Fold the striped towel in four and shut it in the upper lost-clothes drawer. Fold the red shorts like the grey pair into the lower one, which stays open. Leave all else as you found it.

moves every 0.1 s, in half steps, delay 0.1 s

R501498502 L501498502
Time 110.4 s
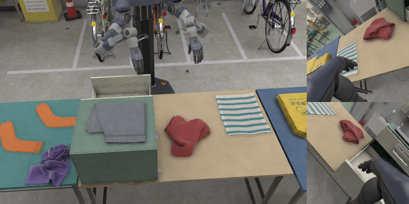C545 R472795627500600500533500406096t515488623i521606624m504606625r487607622l472604602e402788673 L565785637500600500467500594096t515512623i521394624m504394625r487393622l472396602e591779715

B501501500
B504505498
L501500502 B508511497
B512517495
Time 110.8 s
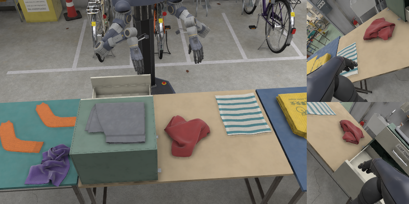C545 R473795627500600500533500405096t515488623i521606624m504606625r487607622l472604602e403787673 L565785636500600500467500595096t515512623i521394624m504394625r487393622l472396602e592779715

L507502502 B515522494
B519526492
B523531491
B526535490
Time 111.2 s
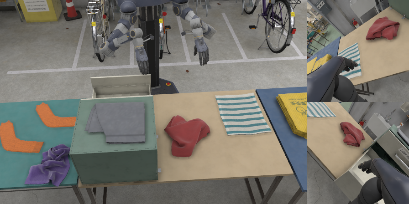C545 R482795623500600500531500405096t515488623i521606624m504606625r487607622l472604602e412787671 L575785631500600500469500595096t515512623i521394624m504394625r487393622l472396602e602779710

R501500502 B529539489
B531543487
B534546486
B536549486
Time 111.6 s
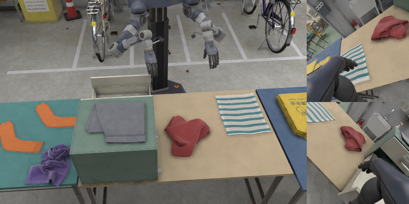C545 R498795617500600500527500404096t515488623i521606624m504606625r487607622l472604602e429788668 L591785621500600500473500596096t515512623i521394624m504394625r487393622l472396602e620779699

B538552485
B540554484
B542556483
B542557483
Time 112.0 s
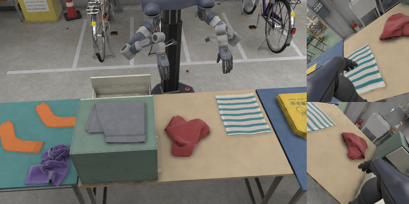C545 R519795607500600500523500403096t515488623i521606624m504606625r487607622l472604602e451788662 L612785607500600500477500597096t515512623i521394624m504394625r487393622l472396602e644779684

B542558483
B543558483
B543557483
B542557483
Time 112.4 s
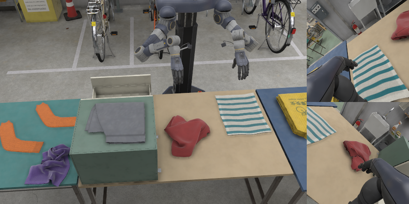C545 R541795596500600500517500402096t515488623i521606624m504606625r487607622l472604602e476788654 L634785591500600500483500598096t515512623i521394624m504394625r487393622l472396602e670779666

B541556484
B540554484
B538551485
B536549486
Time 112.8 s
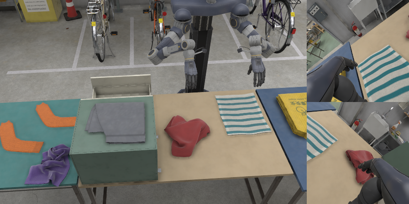C545 R561795584500600500512500401096t515488623i521606624m504606625r487607622l472604602e499788645 L654785574500600500488500599096t515512623i521394624m504394625r487393622l472396602e694779647

B534546486
B532543487
B529539489
B525535490
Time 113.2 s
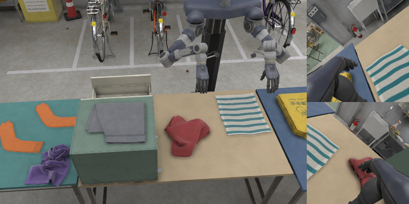C545 R577795573500600500508500400096t515488623i521606624m504606625r487607622l472604602e519788637 L670785560500600500492500600096t515512623i521394624m504394625r487393622l472396602e713779631

B522530491
B519526492
B515521494
B511516495
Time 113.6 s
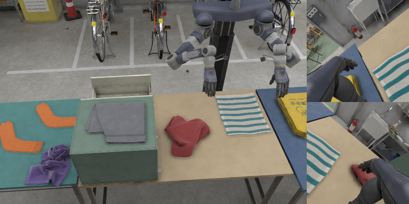C545 R588795566500600500506500400096t515488623i521606624m504606625r487607622l472604602e531788630 L679785550500600500494500600096t515512623i521394624m504394625r487393622l472396602e725779619

B508511497
hold
hold
hold
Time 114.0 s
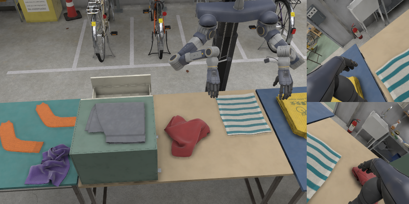C545 R591795564500600500505500400096t515488623i521606624m504606625r487607622l472604602e536788628 L683785547500600500495500600096t515512623i521394624m504394625r487393622l472396602e730779615

hold
hold
hold
hold
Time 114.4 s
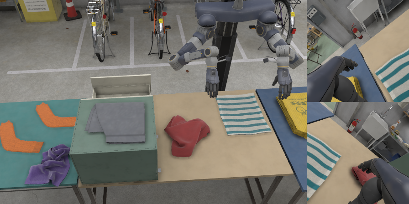C545 R590795564500600500505500400096t515488623i521606624m504606625r487607622l472604602e536788628 L682785548500600500495500600096t515512623i521394624m504394625r487393622l472396602e730779615

hold
hold
R505498495t500501500i500499500r500499500l500499500 L498502499t500499500i500501500r500501500l500501500
R513500486t500508502i500496501m500498500r500497500l500498501 L498506492t500492502i500504501m500502500r500504500l500502501
R520502476t500503501i500498501m500497500 L496510487t500497501i500502501m500503500r500503500
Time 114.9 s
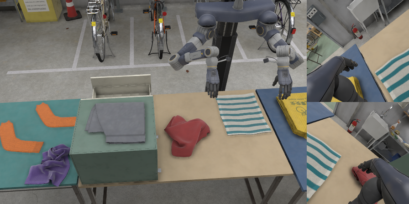C545 R591795564500600500505500400096t515488623i521605624m504606625r487606622l472604602e536787628 L682785547500600500495500600096t515512623i521395624m504394625r487393622l472396602e729779615

R525504470t500504501i500496501m500496500r500497500l500499501 L494514485t500496501i500504501m500504500r500503500l500501501
R526508466i500498500m501500500r500497500l500497502 L491520484m500500501r500503500l500503502
R527512463t500510502i500494502m500499501r500494500l500495503 L491524482t500490502i500506502m500501501r500506500l500505503
R529514463t500502500i500497500m500497500r500497500l500499500 L492526479t500498500i500503500m500503500r500503500l500501500
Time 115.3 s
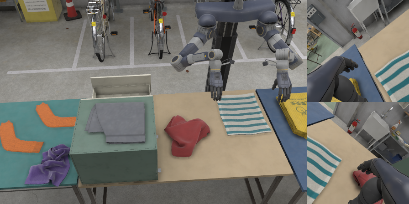C545 R595796557500600500505500400093t515494625i521600626m504603625r488602622l472602604e540786623 L680789544500600500495500600093t515506625i521400626m504397625r488398622l472398604e728780614

R529518463t500503500i500496500m500494500r500495500l500496502 L493528481t500497499i500503499m500508499r500505500l500504502
R527522463t500500499i500500499m500496500r500496500 L493532481t500500499i500501499m500508499r500504500
R525524464t500502499i500497498m500495500r500495500l500495502e520496482 L493534481t500498499i500505498m500504499r500505500l500505502
R524526466t500502500m500495500r500495500 L493536483t500496500i500502499m500505500r500505500
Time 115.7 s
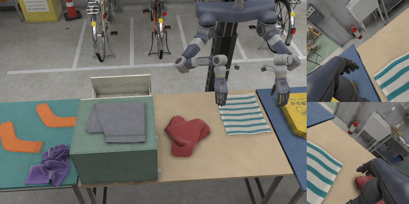C545 R601800548500600501505501400083t515498625i521593628m504599626r488597622l472596606e546786617 L678795539500600501495499600083t515502625i521404626m504403625r488404622l472403606e725782614

R522528469t500504500i500497498m500492500r500495500l500497501 L494538485t500495500i500504500m500506500r500505500l500503501
R522530469t500504500i500500499m500495500r500495500l500497501 L494540485t500495500i500505500r500505500l500503501
R522532469i500496500m500495500r500495500l500495501 L496540485t500495500m500505500r500505500l500505501
R521534469t500503500m500495500r500496500 L496542485t500495500i500505500m500505500r500504500e494510502
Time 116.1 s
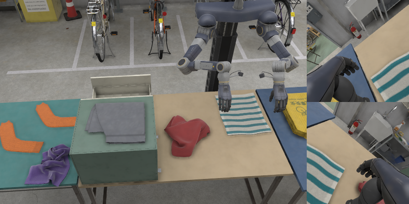C545 R607807540500600501505501400075t515502625i521592626m504592626r488591622l472592608e550786614 L677804535500600500495500600073t515497624i521409625m504409625r488410622l472408608e723786615

R521534469498498501500t500504500i500496500m500495500r500495500l500495501 L496544485498498501500t500494500m500502500r500505500l500505501e494510502
R521536469i500496500m500495500r500496500 L498544486t501479499i500510500m500506500r500504500
R519536472t500507500i500496500m500495500r500495500l500495500 L496544487t500496500i500505500r500505500l500505500
R518538474t500504500i500496500m500495500r500495500 L497546488t499498500i500505500m500505500r500505500
